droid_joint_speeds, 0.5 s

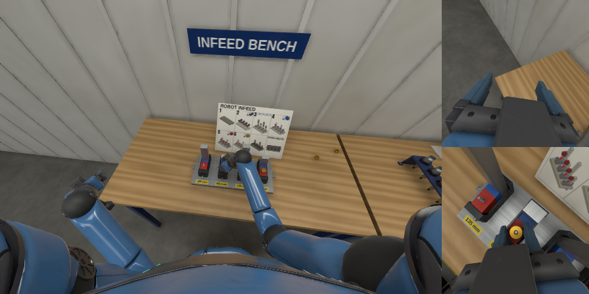R joints -16 10 93 14 -76 -28, 560 -28 85, 36 34 -87, 69 -73 0, 35. L joints 43 -10 138 0 -75 4, 392 507 265, 59 55 -60, 71 -70 5, 94. Torso joints 783. Base. Camera 104 -2 851, 61 -2 -79, -3 -100 0

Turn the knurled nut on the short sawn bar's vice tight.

[0.15, 0.17, -0.23, 0.35, -0.27, -0.90, 1.00, 0.00, 0.00, 0.00, 0.00, 0.00, 0.00, 0.00, 0.000, 0.000, 0.000, 0.000]
